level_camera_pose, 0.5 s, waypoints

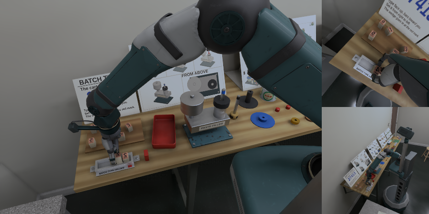R -199 530 340, 2 81 -59, -10 59 80, 0, tips 16 52 119, 24 84 99, 6 41 64. Camera 576, -5 66 75, 100 7 0
R450633335502581441490559580000t500500500i500500500m500500500

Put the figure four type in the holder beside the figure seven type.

R450634336t504515491i499494500m500499500
